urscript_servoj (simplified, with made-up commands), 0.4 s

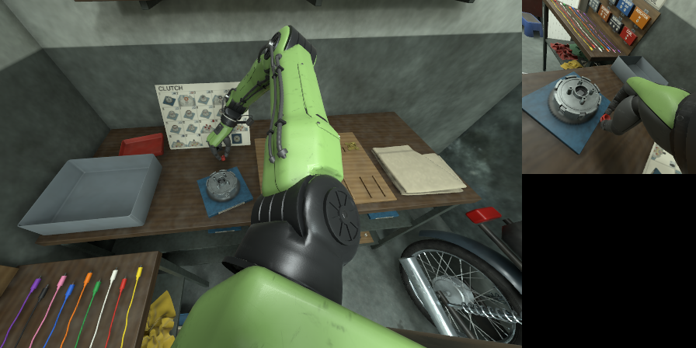R joints -52 114 76 51 67, 430 -462 121, -1 4 -100, 51 86 3, 5, tips 15 32 124, 16 59 126, 7 44 67, -10 42 59. Torso joints 747. Base. Head -66 52. Camera 81 -69 645, 25 -56 -79, -91 -41 0
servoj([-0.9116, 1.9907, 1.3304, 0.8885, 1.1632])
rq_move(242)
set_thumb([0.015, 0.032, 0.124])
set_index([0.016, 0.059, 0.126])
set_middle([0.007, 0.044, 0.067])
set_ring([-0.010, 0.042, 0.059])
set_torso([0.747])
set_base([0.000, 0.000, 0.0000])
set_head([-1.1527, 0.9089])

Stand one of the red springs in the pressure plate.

servoj([-0.9255, 2.1190, 1.4454, 0.9205, 1.0122])
rq_move(255)
set_thumb([0.015, 0.038, 0.123])
set_index([0.017, 0.053, 0.124])
set_base([0.000, 0.000, 0.0001])
